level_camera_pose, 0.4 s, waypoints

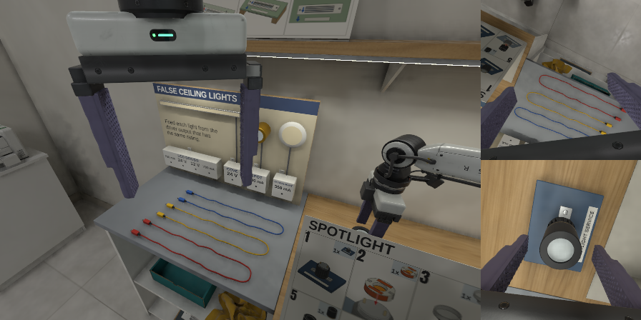R 342 471 383, 0 100 1, -33 0 -95, 90. L -62 154 206, 0 100 0, -99 0 -16, 128. Base. Camera 598, 0 52 85, 100 0 0
R585618346500600501467500405090 L485538302500600500401500484128 B500500500

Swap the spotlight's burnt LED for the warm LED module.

R601608337500600500467500405090
